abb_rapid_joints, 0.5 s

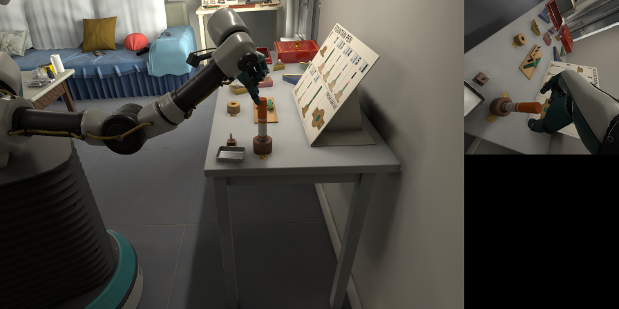R joints 91 30 50 -136 98 102, 718 -338 181, 33 -19 -93, 49 87 0, 38, tips 15 10 125, 15 81 125, 6 43 74, -10 40 66, -21 39 60. Torso joints 125. Base. Camera 330 -1005 506, 34 76 -56, 89 -45 -6
MoveAbsJ [91.5,29.5,50.4,-135.9,98.3,102.4], vmax, fine, tool0;
g_MoveTo 37.8;
Set_thumb [15.3,9.6,124.6];
Set_index [15.4,81.4,125.4];
Set_middle [6.0,43.4,74.1];
Set_ring [-9.7,39.9,65.9];
Set_little [-21.1,39.0,59.5];
Set_torso [125.0];
Set_base [0.0,0.0,0.0];

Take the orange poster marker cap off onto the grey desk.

MoveAbsJ [90.2,29.5,47.4,-135.8,94.9,99.8], vmax, fine, tool0;
g_MoveTo 21.9;
Set_thumb [15.2,22.2,123.9];
Set_index [15.4,70.0,124.8];
Set_middle [6.0,43.4,73.5];
Set_ring [-9.8,40.1,65.9];
Set_little [-20.7,38.7,60.2];
Set_base [-0.1,-0.1,0.0];
